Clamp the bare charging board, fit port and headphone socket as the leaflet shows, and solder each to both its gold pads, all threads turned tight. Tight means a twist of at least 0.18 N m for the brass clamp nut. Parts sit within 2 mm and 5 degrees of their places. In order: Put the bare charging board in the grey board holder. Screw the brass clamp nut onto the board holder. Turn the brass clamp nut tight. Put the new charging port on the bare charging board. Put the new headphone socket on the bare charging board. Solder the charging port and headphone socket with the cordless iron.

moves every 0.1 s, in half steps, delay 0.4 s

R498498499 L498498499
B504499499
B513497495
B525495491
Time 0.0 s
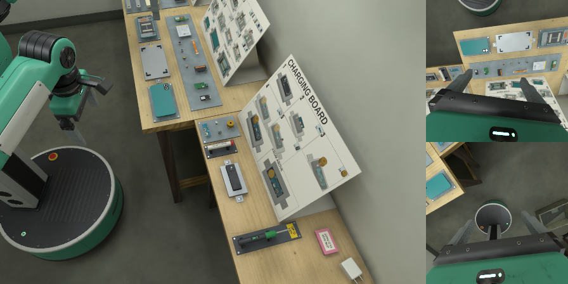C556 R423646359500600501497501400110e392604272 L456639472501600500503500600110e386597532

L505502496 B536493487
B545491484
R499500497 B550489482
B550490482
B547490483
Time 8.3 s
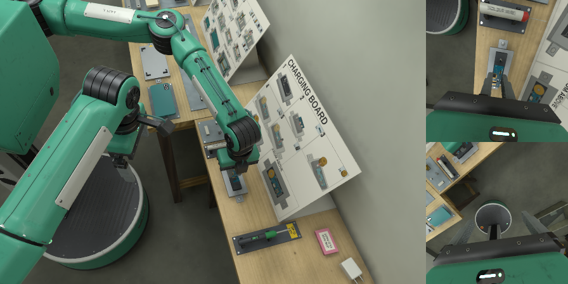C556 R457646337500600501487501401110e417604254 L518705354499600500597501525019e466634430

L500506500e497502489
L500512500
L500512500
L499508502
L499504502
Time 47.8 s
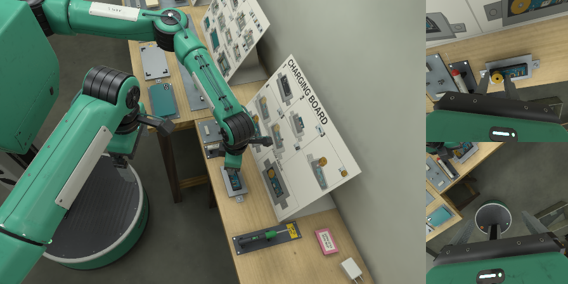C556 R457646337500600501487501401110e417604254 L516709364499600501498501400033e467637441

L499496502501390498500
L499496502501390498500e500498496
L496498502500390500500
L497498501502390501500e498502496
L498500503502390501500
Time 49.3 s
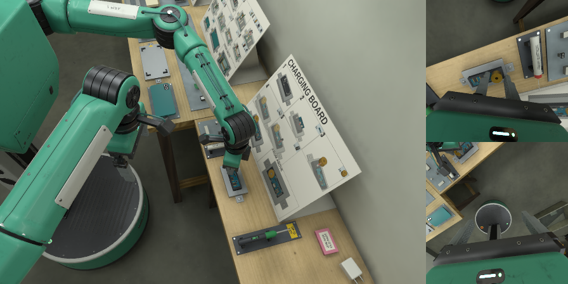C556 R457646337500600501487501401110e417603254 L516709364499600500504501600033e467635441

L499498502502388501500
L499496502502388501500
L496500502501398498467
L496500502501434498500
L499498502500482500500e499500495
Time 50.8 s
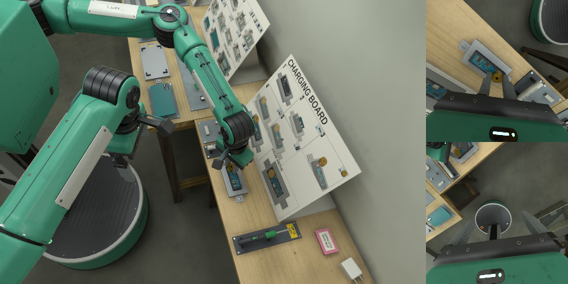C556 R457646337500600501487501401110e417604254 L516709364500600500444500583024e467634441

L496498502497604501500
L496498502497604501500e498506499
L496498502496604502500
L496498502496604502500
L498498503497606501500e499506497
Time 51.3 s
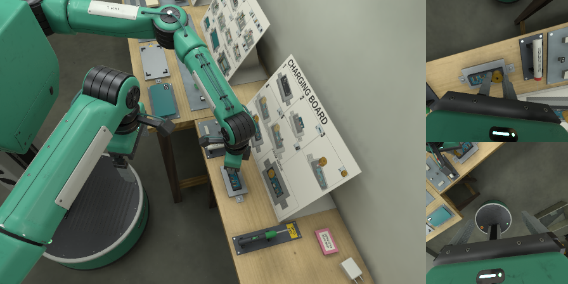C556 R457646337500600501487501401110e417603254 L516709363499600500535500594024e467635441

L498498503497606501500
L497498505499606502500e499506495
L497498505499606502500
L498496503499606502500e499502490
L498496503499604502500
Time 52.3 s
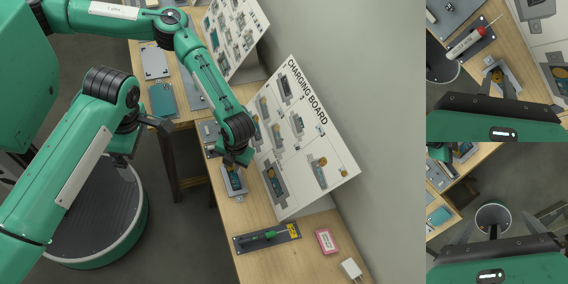C556 R457646337500600501487501401110e417603254 L516709363499600501576501435024e467637441

L500496504499528497500
L500496504499530497500
L500496504500528500500
L500496504500518500500
hold
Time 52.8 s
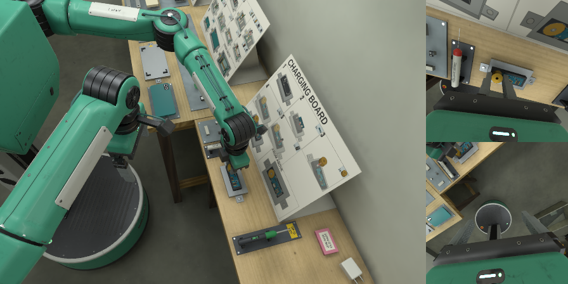C556 R457646337500600501487501401110e417604254 L516709363499600501532501405024e467637441

hold
hold
L501496503500500500510
hold
hold
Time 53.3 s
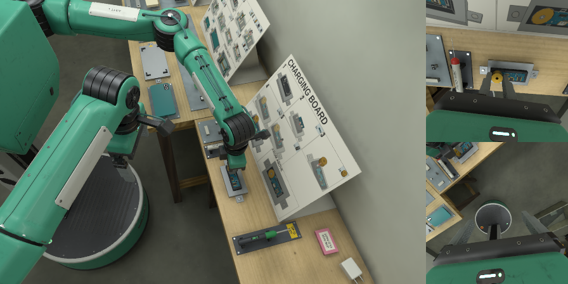C556 R457646337500600501487501401110e417604254 L516709364499600501517501401024e467637441

hold
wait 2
L496498502500500500465
hold
L498498503498506499500
L498498503498514499500
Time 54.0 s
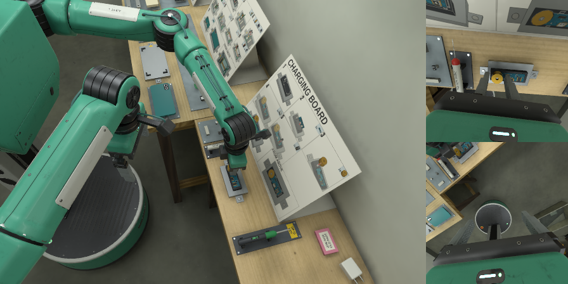C556 R457646337500600501487501401110e417604254 L516709364499600501516501401034e467637441

L498498503500516500500
L498498503500516500500
L498498503500512500500
L498498503500508500500
L498498503500506500500
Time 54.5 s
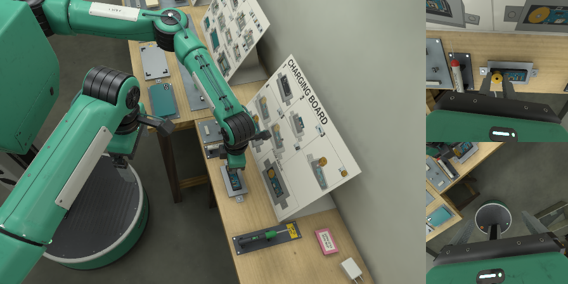C556 R457646337500600501487501401110e417604254 L516709364499600501510501400024e467637441

hold
L498498503500504500500
L498498503500504500500
hold
L498498503500504500500
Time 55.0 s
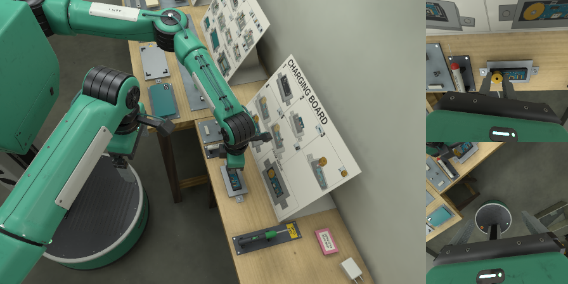C556 R457646337500600501487501401110e417604254 L516709364499600501505501400024e467637441

Le500494491
hold
hold
L498498503500502500510
hold
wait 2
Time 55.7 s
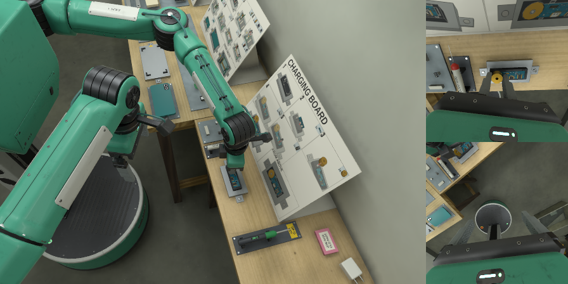C556 R457646337500600501487501401110e417603254 L516709364499600501504501400024e467636441

hold
hold
L497468505500496500500
L495442513500488500497
L489448540501460498500
L481476565500432500500
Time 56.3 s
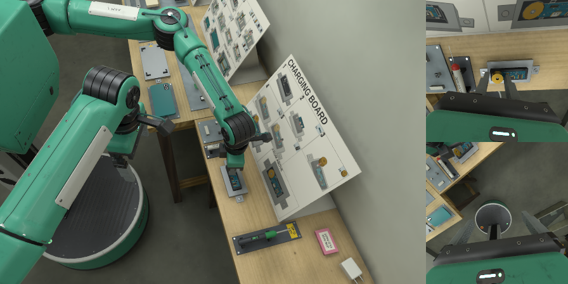C556 R457646337500600501487501401110e417603254 L516709364499600501503501400034e467636441

L480492580500416500500e498490580
L480496583500412500496e497486579
L479498582502412501500
L477498581502410501500
L479498582502410501500
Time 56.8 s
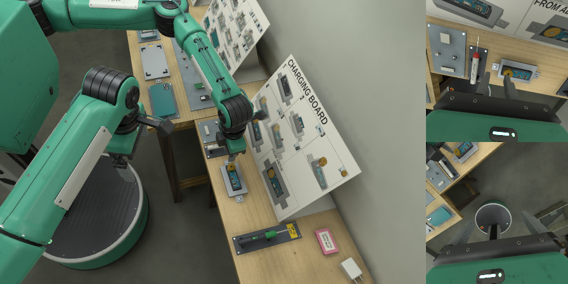C556 R457646337500600501487501401110e417604254 L513700375500600501545501411031e467630455

L479498585500410500495e481490574
L479498582500410500500
L479500578502416501500
L482516564501432503500
L486532545500450500500
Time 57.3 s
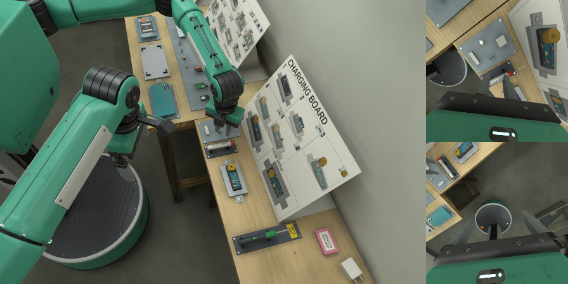C556 R457646337500600501487501401110e417604254 L508700397500600500596500472022e463628477

L492542523500472500500
L496540507
L498526499
L498510499
Le504494493
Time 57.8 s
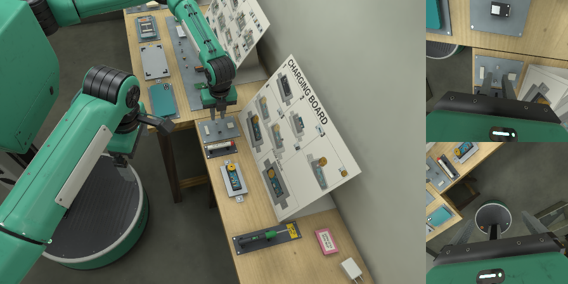C556 R457646337500600501487501401110e417604254 L504706411500600500597501525022e458630490

hold
hold
hold
L497504501500500500496
L497512501500500500492
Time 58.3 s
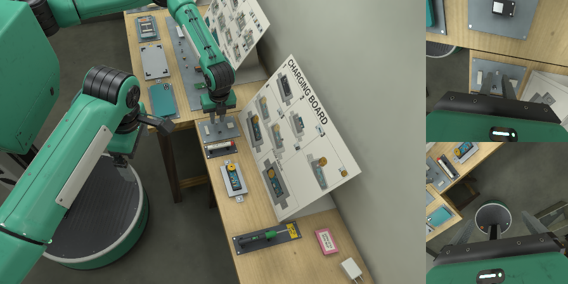C556 R457646337500600501487501401110e417605254 L504710411499600500597501526022e459631489

L498516499
L498514499
L497508501
hold
hold
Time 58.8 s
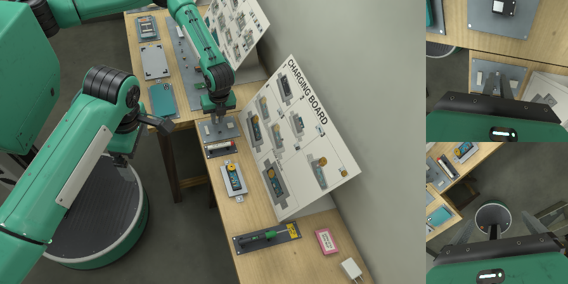C556 R457646337500600501487501401110e417604254 L504712411499600500597501526014e459632489

hold
L500498500500500500497
hold
L497498501500500500497
hold
L497498501501500498497
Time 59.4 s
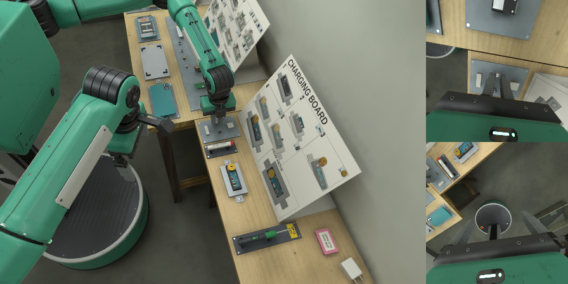C556 R457646337500600501487501401110e417604254 L504713411499600500597501526014e459633489

hold
L498498499500500500500
hold
hold
hold
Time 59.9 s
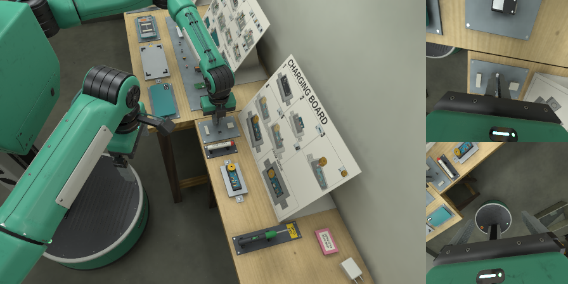C556 R457646337500600501487501401110e417604254 L504713411500600500597500526006e459633489

L497466501
L499438493
L508432461499500497500
L514448423502500497500e526474430
Re502502501 L521470395502500497500e534484400
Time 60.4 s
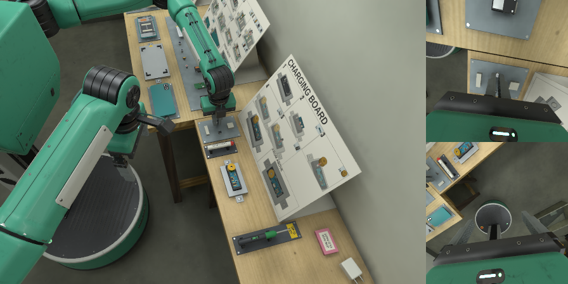C556 R457646337500600501487501401110e417604254 L504711411499600500597501526006e459632489

L525488379503500495500e533500385
L524496373501500494500e528510378
L523502375501500494500e520514371
L524500378501500494500e510512372
L524502380499500493500e503512369
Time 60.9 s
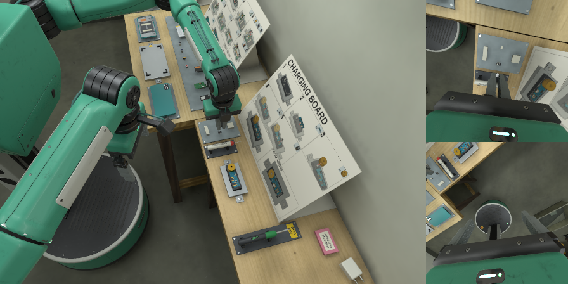C556 R457645337500600501487501401110e417605254 L508700394501600501597499526006e463627477

L521512395499500493500
L516526419
L511538453
L503542486499500497500
L501526503
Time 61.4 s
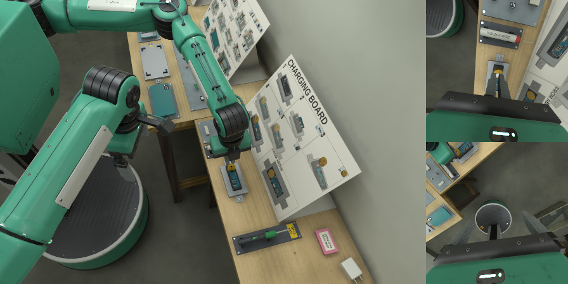C556 R457646337500600501487501401110e417604254 L515700362506600502596494526006e467629444

hold
hold
hold
L499504502
L498508503
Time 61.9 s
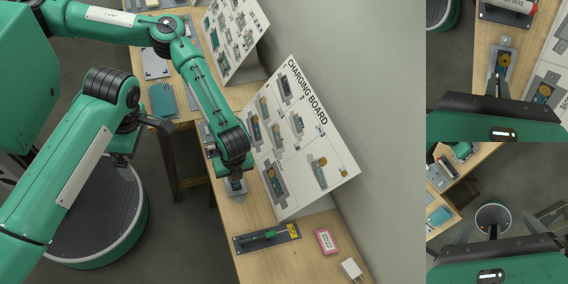C556 R457646337500600501487501401110e417604254 L517708353507600502596492526006e466635431

L496508502
L496504502
hold
L499500502
hold
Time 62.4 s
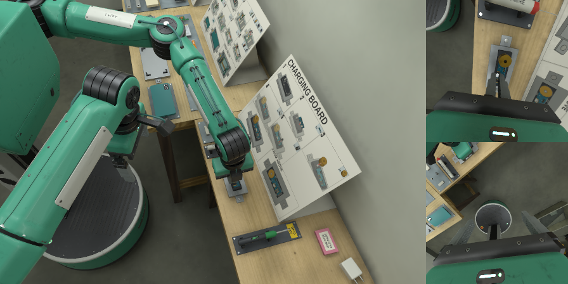C556 R457646337500600501487501401110e417604254 L517710353508600502596492526006e466636431

hold
L498500503
L497500505
L498500508
L498500508
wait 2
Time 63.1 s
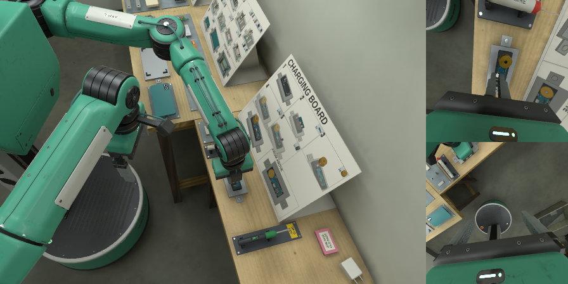C556 R457646337500600501487501401110e417604254 L516710353508600502596492526006e466636431

hold
L499498502
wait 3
L497498501500500500507
hold
hold
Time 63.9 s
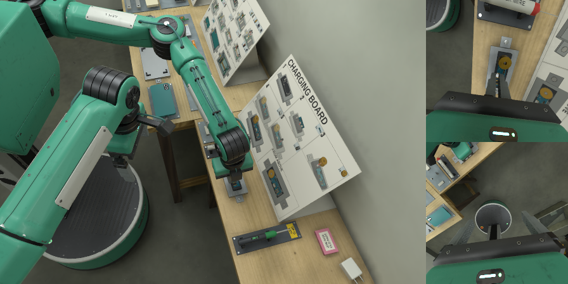C556 R457646337500600501487501401110e417604254 L516710354508600502596492526006e466636431

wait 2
L499496502
L501496503
L504496505
L507498504
hold
L499498502
L495498501
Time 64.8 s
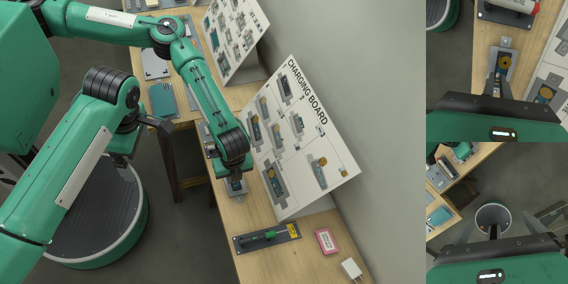C556 R457646337500600501487501401110e417604254 L517710353508600502596492526013e466636431

hold
hold
hold
L496472502
L494448510e504470509
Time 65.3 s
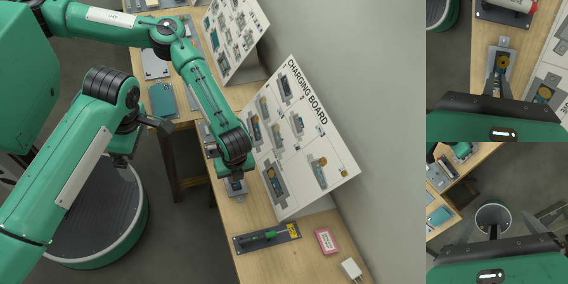C556 R457646337500600501487501401110e417604254 L517710354508600502596492526013e466636431

L490444542e508462546
Re502502501 L482458580498500503504e510470584
L477478604497500505500
L475492612499500506503
L474498614499500506500
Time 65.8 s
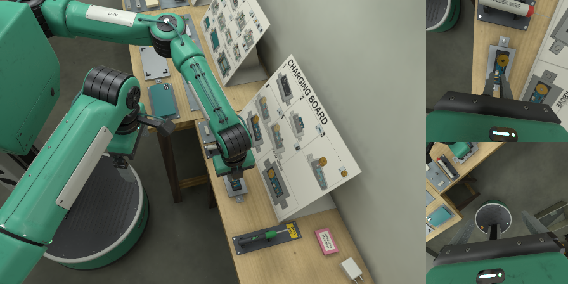C556 R457646337500600501487501401110e417604254 L517705354508600502596492526013e466633432

L472498613499500506500e486496609
Re503504502 L472500613499500506500e481494602
L475504608499500506500e478496591
L480522583499500506500e482516568
Re503502502 L488532553500500504503e488520537
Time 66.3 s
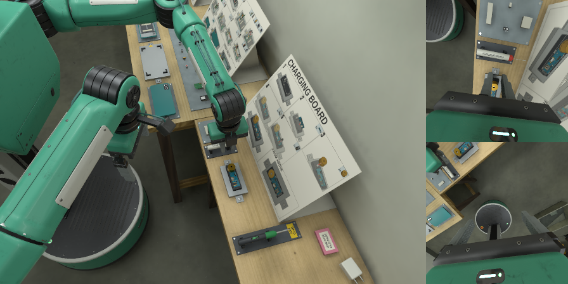C556 R457646337500600501487501401110e417604254 L511700382504600501597496526019e466628466

L492544526
L496540507
L497520501
hold
hold
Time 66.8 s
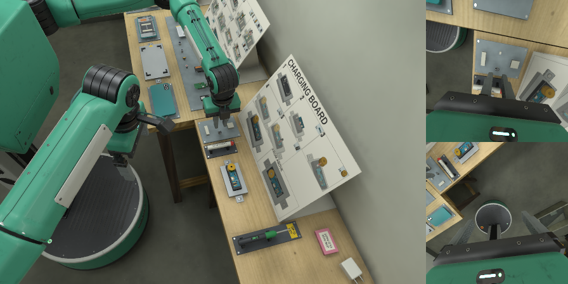C556 R457646337500600501487501401110e417605254 L506705403500600500597500526022e461630482

hold
L500498500
hold
hold
L497504501
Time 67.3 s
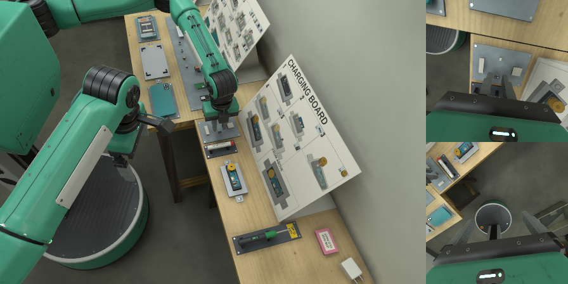C556 R457646337500600501487501401110e417605254 L506709403500600500597500526022e461632482

L498512499500500500497
L500516500
L500514500
L500508500
hold
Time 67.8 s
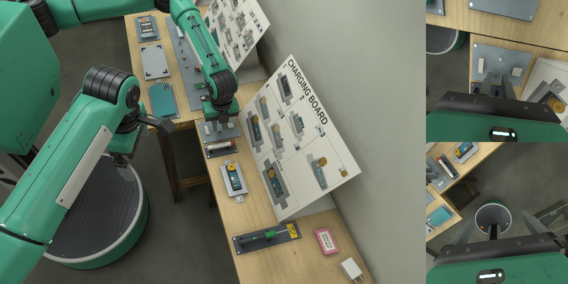C556 R457646337500600501487501401110e417605254 L506711403499600500597501526021e462632481

hold
hold
L497498501500500500497
hold
L497498501500500500497
L497498501500500500497
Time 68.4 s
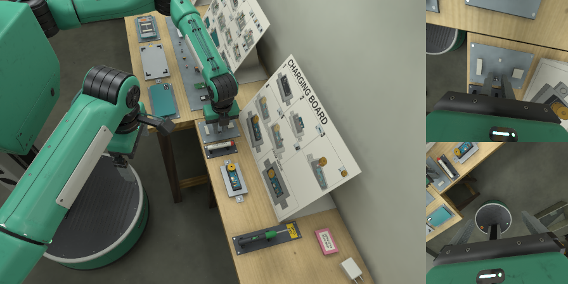C556 R457646337500600501487501401110e417605254 L507713403500600500597500526019e462634481

L499498502500500500497
L499498502500500500497
L498498499500500500497
L498498499
hold
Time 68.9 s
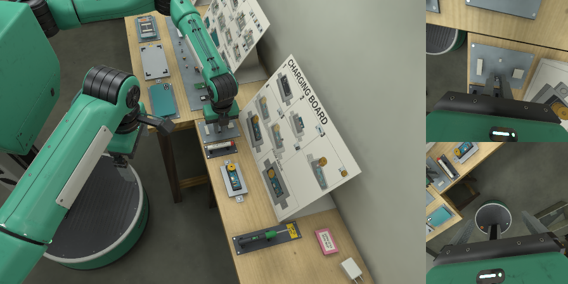C556 R457646337500600501487501401110e417605254 L507713403499600500597501526012e462634481

hold
L497472501
L499444497
Re502500501 L505432471501500498500e508466474
L511442440501500498500e517470441
Re502502501 L517466409502500497500e524488413
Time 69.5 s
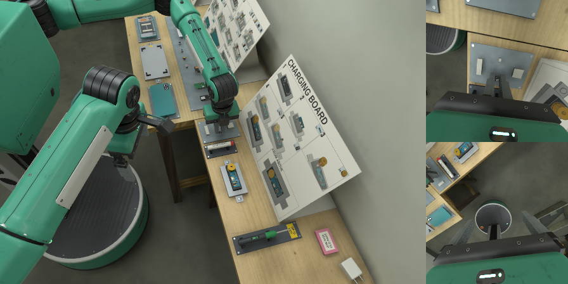C556 R457646337500600501487501401110e417605254 L507713403499600500597501526011e462634481

L520488392e524506394
L522496384500500496500e520510385
L521502386e512516382
L522498388500500496500e505514378
L520500392500500496500e497514376
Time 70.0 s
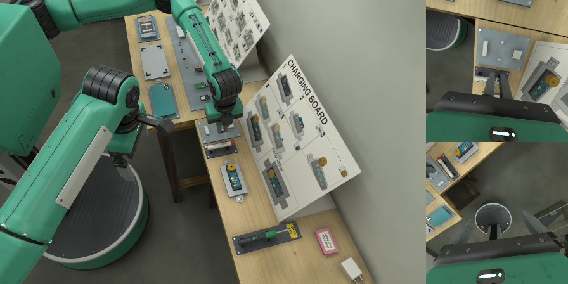C556 R457645337500600501487501401110e417604254 L510700389501600501597499526011e466627465

L516514408500500496500e491522391
L513528429e487526410
L509538464
L503538490499500497500
L499524502
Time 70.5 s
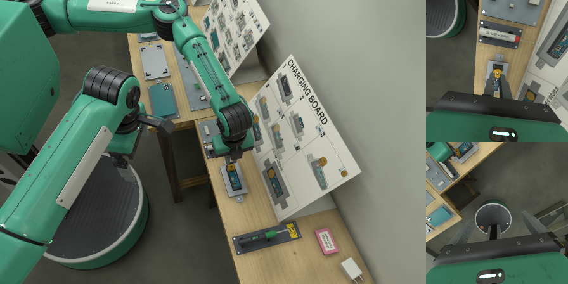C556 R457646337500600501487501401110e417605254 L516700359503600502597497526011e466631435

L498508503
hold
hold
hold
hold
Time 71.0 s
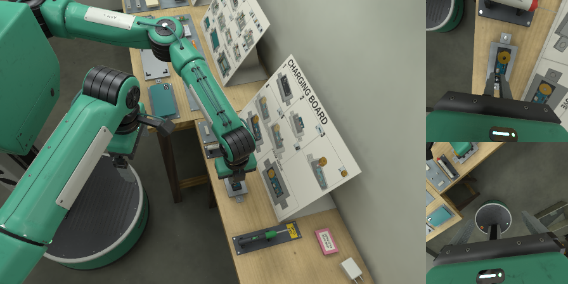C556 R457646337500600501487501401110e417604254 L517708352504600502596495526011e465636428

hold
hold
hold
L498498503
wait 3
L496502502
L496506502
L498508503
L499504502
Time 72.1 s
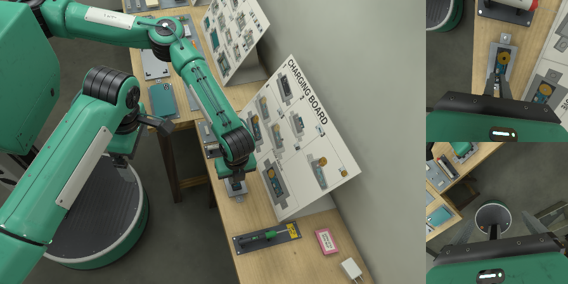C556 R457646337500600501487501401110e417604254 L517708352505600502596495526011e465636428

L497502501
hold
L496500502
hold
hold
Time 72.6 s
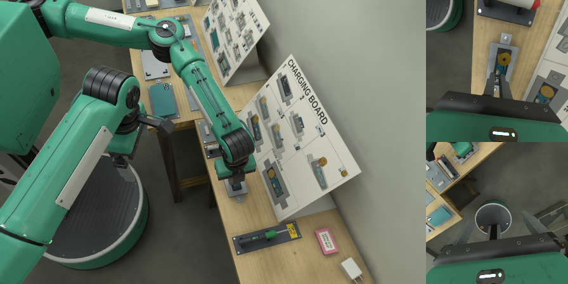C556 R457646337500600501487501401110e417604254 L517710352505600502596495526011e465637428

L499500502
L500500500
L499500497
L499500497
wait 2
L499498502
hold
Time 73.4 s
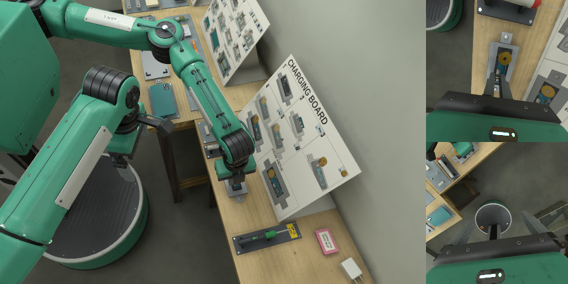C556 R457646337500600501487501401110e417604254 L517710352505600502596495526011e465637428

hold
hold
L499498502498500499507
hold
L499496502
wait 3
L500498504
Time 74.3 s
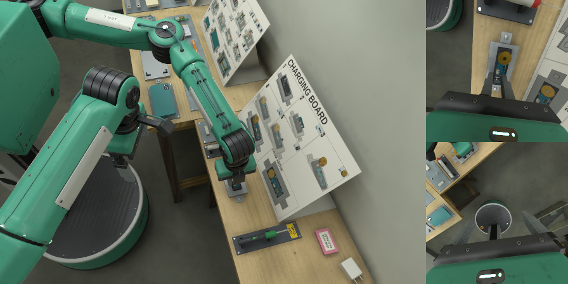C556 R457646337500600501487501401110e417604254 L518710351505600501596495526018e465637428

L504498505
L506498506
hold
hold
L495498501
L493498501
